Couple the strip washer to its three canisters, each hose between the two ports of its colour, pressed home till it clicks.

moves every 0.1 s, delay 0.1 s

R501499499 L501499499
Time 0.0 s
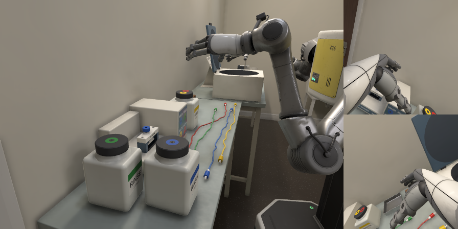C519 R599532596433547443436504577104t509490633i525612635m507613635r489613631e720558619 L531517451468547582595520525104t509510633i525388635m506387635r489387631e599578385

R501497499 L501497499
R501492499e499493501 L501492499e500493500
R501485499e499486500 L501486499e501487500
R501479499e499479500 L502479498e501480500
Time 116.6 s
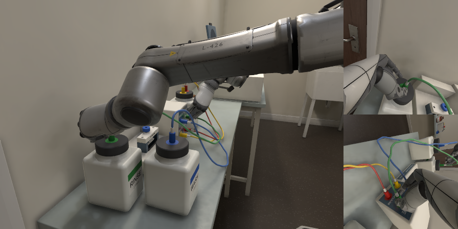C519 R523583477450577540472529409003t516536634i518562633m507549568r489547560e616518539 L463550379502564577600494503017t515473634i516426635m507453580r489457571e571493322

Rt501535484 L515437507484517506500
Rt501535484 L517450528484517506500
Rt501535484 L518468547486515505500
Rt501535484 L518485560488513505500e489479518
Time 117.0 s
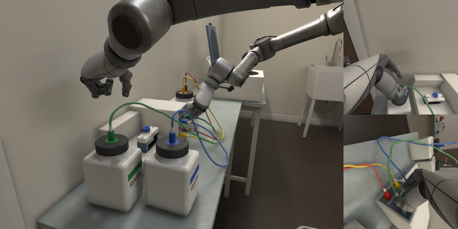C519 R523583477450577540472529409003t516536633i518562633m507549568r489547560e616518539 L471530390512581558598501479017t515473634i516426635m507453580r489457571e571478321

Rt501535484 L518494564489512504500
Rt501535484 L518498565490511504500
Rt501535484 L519500566491510504500
Rt501535484 L519500565491510504500e484493534
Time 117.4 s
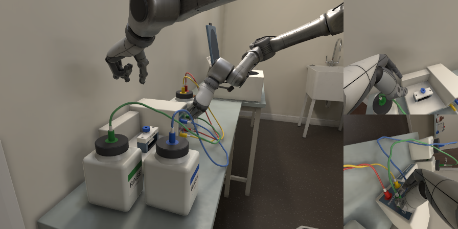C519 R523583477450577540472529409003t516536634i518562633m507549568r489547560e616518539 L478530413514588545594503465017t515473634i516426635m507453580r489457571e566473330

Rt501535484 L518500565491510504500e483492540
Rt501535484 L518500565491510504500
Rt501535484 L518501564491509504500
Rt501535484 L518500564491509504500
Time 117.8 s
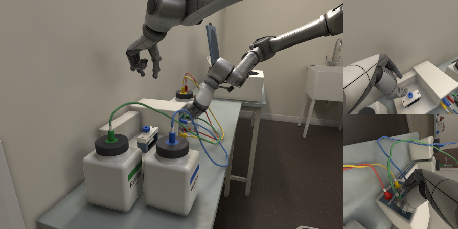C519 R523583477450577540472529409003t516536633i518562633m507549568r489547560e615518539 L486530443514595529587502450017t515473634i516426635m507453580r489457571e560470347

Rt501535484 L518502564491510504500e488498554
Rt501535484 L517513558492509503500e491502553
Rt501535484 L515527550493507503500
Rt501535484 L512544536496504502500
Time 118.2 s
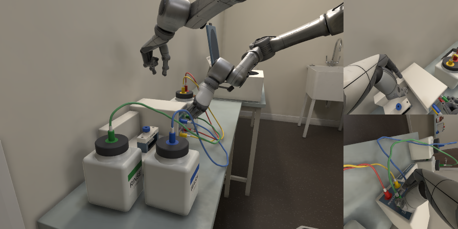C519 R523583477450577540472529408003t516536633i518562633m507549568r489547560e616518539 L493538466513598516580499440017t515473634i516426635m507453580r489457571e556471367

Rt501535484 L508555522
Rt501535484 L506556512
Rt501535484 L505549509e502531516
Rt501535484 L503537505
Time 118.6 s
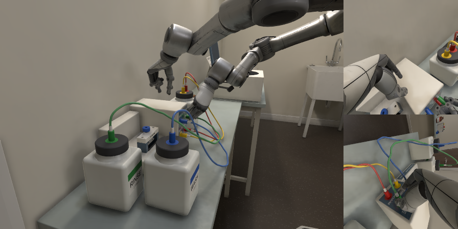C519 R523583477450577540472529408003t516536633i518562633m507549568r489547560e616518539 L495558471513598516580499440017t515473634i516426635m507453580r489457571e556484376

Rt501535484 L501526502
Rt501535484 L501518499
Rt501535484 L501514499
Rt501535484 L501512499
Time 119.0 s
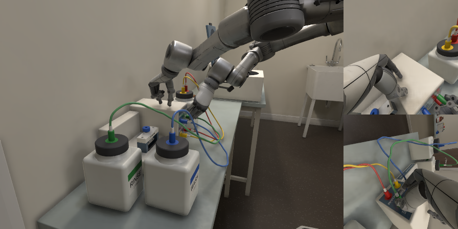C519 R523583477450577540472529408003t516536633i518562633m507549568r489547560e616518539 L495567472513598516580500440017t515473634i516426635m507453580r489457571e557490378

Rt501535484 L501510499
Rt501535484 L501510499t500499500
Rt501535484 L501510499
Rt501535484 Li500501500
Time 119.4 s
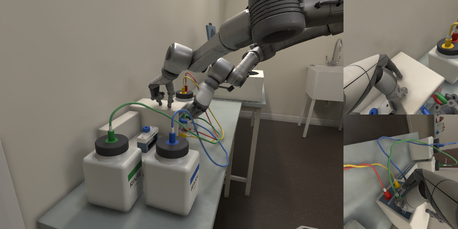C519 R523583477449577540472529408003t516536634i518562633m507549568r489547560e615518539 L495567472513598516580500440017t515473634i516426635m507453580r489457571e557491379

Rt501535484 Lt500497500i501504500
Rt501535484 Lt501490498i502510498m500500498r500500498
R496500501t501535484 Lt501483496i502517496m500500496r500500497
R493499502t501535484 Lt501485497i501513497r500500497
R491499503t501535484 Lt500502501i499491502m499500502r500500502
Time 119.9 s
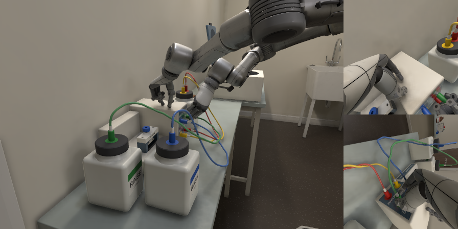C519 R523583477449577540472529408003t516536633i518561633m507549568r489547560e615518538 L496567471513598516580499440006t515469633i518440632m507453576r489457568e557491378

R488500504t501535484 Li498486503m500500502
R486501506t505537481i506469483 Lt499504501m500500502
R487500505t505537481 Lt499504501m500500502
R499501500500500500500t505537481 L499501500500500500500i499496501
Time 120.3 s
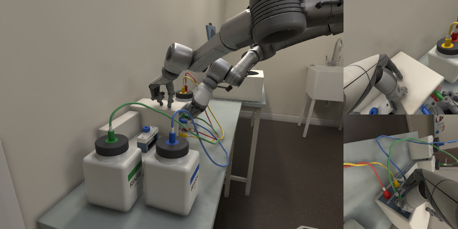C519 R522583478450577539472529408003t516537633i518562633m507549568r489547560e614517538 L495567472513598516580499440014t515471634i516429635m507453579r489457571e557491379

Rt504537482
Rt504537482 Lt499504501i499496501
Rt504537482
Rt504537482
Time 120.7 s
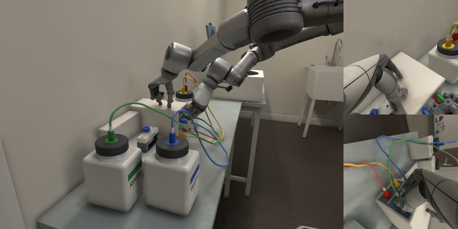C519 R522583477450577540472529408003t516536633i517562633m507549568r489547560e615517538 L495567472513598516580499440018t515474635i516427636m507454580r489457571e557491379

Rt504537482 Lt500501500i500497500
R494500502t504537482 L500504497t500501500
R490500503500499500500t504537482 L500507495501500500500
R487500504t504537482 L500511494t500500501
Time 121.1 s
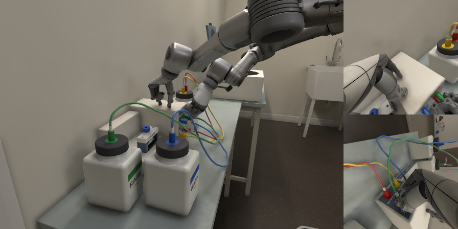C519 R522583478450577539472529408003t516536633i518562633m507549568r489547560e614517538 L495567472513598517580500440017t515472634i516424636m507453580r489457571e557491378

R484500505t504537482 L499514495t500501501
R483501505t504537482 L498515497i499502500
Rt504537482 Lt499504501
Rt504537482 Lt499505501i500504500
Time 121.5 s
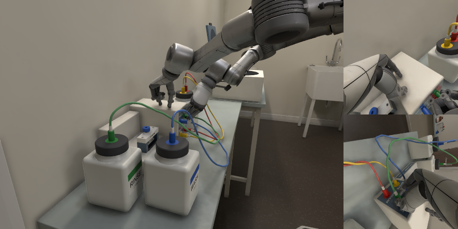C519 R521583478450577539472529408002t516537633i518561633m507549568r489547560e613516537 L495567471512598517580500440016t515470634i516423636m507453580r489457571e557492379

Rt504537482 Lt499505501
R488502504t504537482 Li500504499
R491502503t504537482 Lt499505501i500505499
R496502501t504537482
R498503500t504537482 L498515496
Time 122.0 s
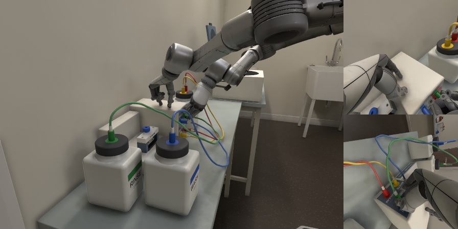C519 R521583478450577539472529408002t516537633i518561633m507549567r489547560e613516537 L495567472513598517580500440015t515471634i516427635m507454580r489457571e557492379

R499503500t504537482 Lt499505501
R500502499t504537482
Rt504537482 L499515495501500501500
Rt504537482
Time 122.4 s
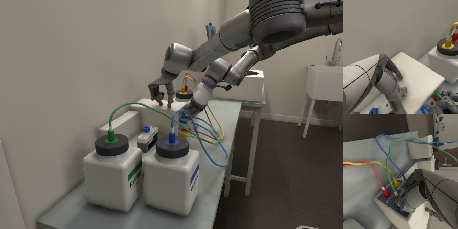C519 R521583478450577539472529408002t516537633i518561633m507549567r489547560e614517538 L495567472513598517580499440016t515473634i516428635m507454580r489457571e557491379

Rt504537482 Li499499500
Rt504533485i506472485 Lt499505501i499497500
Rt501516495i502487495 L499508495t498509501i499493500
Rt500499500i500500501 L499499495t498514501i500488501
Ri500501500 L501481491t497518501i500485501
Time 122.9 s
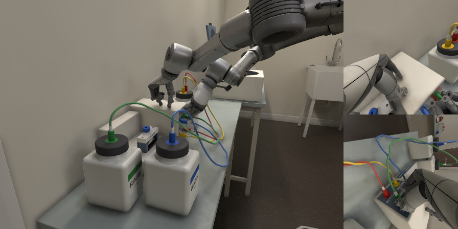C519 R521583478450577539473529408004t516535633i517562634m507549567r489547560e614517538 L495567471513598516580499440021t514475634i516423635m507453580r489457571e557491378

L506460487t497517500i500489500e497473478
R504495497t500501499i500501499 L514452477t500502500i500498500
R510487494t500501499i500502500 L523460465t501495500i500503500
R520478492t500497500i500507501m500499502r500499502 L524471463t501493500
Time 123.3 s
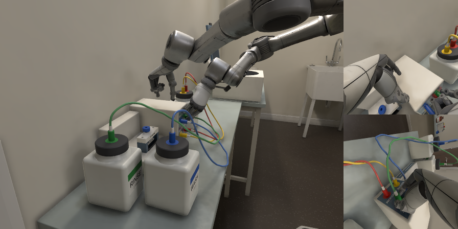C519 R521582477450577539473529408007t516533633i518563633m507549568r489547560e614516539 L497554465512598517580500440039t512488634i516413635m507453580r489457571e556480362

R530471494t498491501i499512502m500498507r500498505 L520480469
R538469501t498488501i499515502m500499505r500497507 L513488482
R542473510t498488500i499515501m499499508r500498507 L506495493
R538479514t499492500i500509500m499500506r500499505 L503498499t500499500
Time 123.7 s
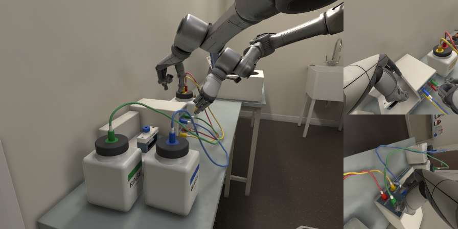C519 R534570475449577539473529408022t514524634i517577635m507547573r489544566e620512548 L504546454512598518580501440032t513483634i516416636m507453580r489457571e558476352

R530485512i500504500m499500506r500500504
R518490507m500500503
R509495502
hold
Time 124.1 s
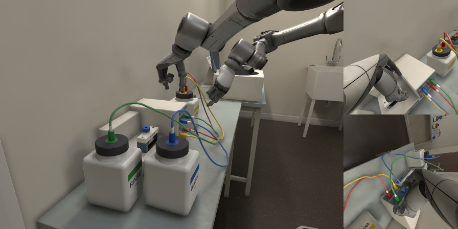C519 R544565480449577539473528408031t513518634i517584635m506547580r489543571e625510554 L504546454513598517580500440031t513482634i516416636m507453580r489457571e558476352

R502500500
hold
hold
hold
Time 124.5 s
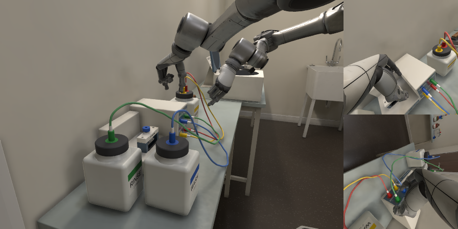C519 R545565480450577539473529408031t513518634i517584635m507547580r489544571e625510554 L504546454513598517580500440031t513482634i516416636m507453580r489457571e558476352

hold
L501500499
R500500499 L500500498
hold
R501499499
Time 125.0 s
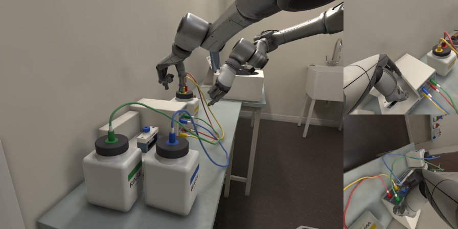C519 R544565480450577539473529408031t513518634i517584635m507547580r489544571e625510554 L504547453513598517580500440031t513482634i516416636m507453580r489457571e558476352

hold
hold
hold
hold
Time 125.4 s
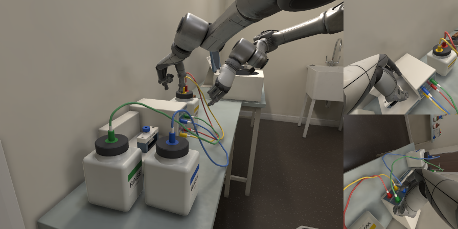C519 R544565479450577539473529408031t513518634i517584635m507547580r489544571e625510554 L504547453513598517580500440031t513482634i516416636m507453580r489457571e558476352

hold
hold
hold
hold
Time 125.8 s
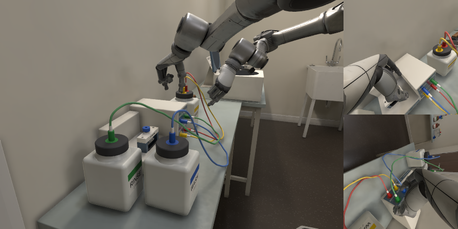C519 R544565479450577539473529408031t513518634i517584635m507547580r489544571e625510554 L504547453513598517580500440031t513482634i516416636m507453580r489457571e558476352

done
